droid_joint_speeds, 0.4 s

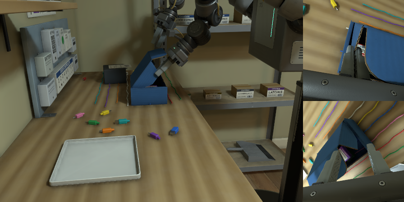R joints 125 40 -115 124 -57 -4 20, 535 -201 206, 43 23 -87, -34 -85 -39, 50. L joints 121 -17 -125 118 -74 -24 56, 521 27 127, 73 9 -68, 17 -98 5, 2. Torso joints 706. Base. Camera 489 1053 371, 6 -94 -33, -100 -5 -2

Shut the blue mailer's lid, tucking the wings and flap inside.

[-0.05, -0.46, 0.15, -0.66, -0.17, 0.81, 1.27, 0.39, 0.01, 0.00, 0.01, 0.01, 0.00, 0.00, 0.00, 0.97, -0.003, 0.000, 0.000, 0.000]
